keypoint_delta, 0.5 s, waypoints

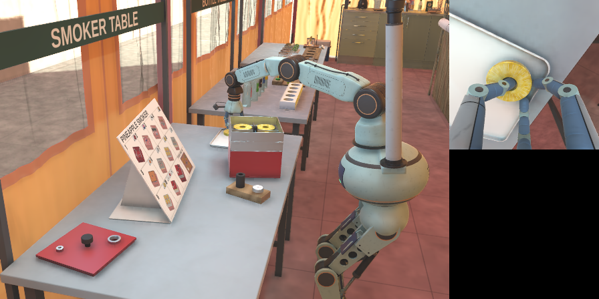R 59 763 2214, -1 100 1, 33 0 94, 36, tips 0 -26 147, 23 13 146, -23 13 147. Base. Camera 785, 1 37 93, 100 -2 0

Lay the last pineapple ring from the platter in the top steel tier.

R499501500506500508499500491t500505500i496498500m505497500 B500500500
